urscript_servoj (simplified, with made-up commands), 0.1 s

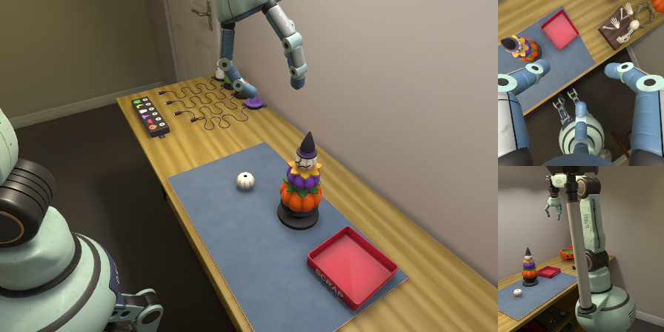R joints 20 -8 86 -13 74 133, 393 -197 552, 22 -36 -91, -87 -49 -2, 77, tips 0 -53 147, 38 22 147, -38 22 147. Torso joints 261. Base. Camera 147 -530 746, 38 65 -66, 86 -51 -1
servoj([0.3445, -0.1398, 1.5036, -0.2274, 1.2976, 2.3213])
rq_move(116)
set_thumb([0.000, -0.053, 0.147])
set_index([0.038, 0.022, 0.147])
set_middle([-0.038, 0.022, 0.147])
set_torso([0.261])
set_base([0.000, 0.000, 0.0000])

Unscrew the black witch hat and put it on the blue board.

servoj([0.2984, -0.0507, 1.4475, -0.1852, 1.3178, 2.3943])
rq_move(152)
set_thumb([0.000, -0.045, 0.147])
set_index([0.027, 0.016, 0.147])
set_middle([-0.027, 0.016, 0.147])
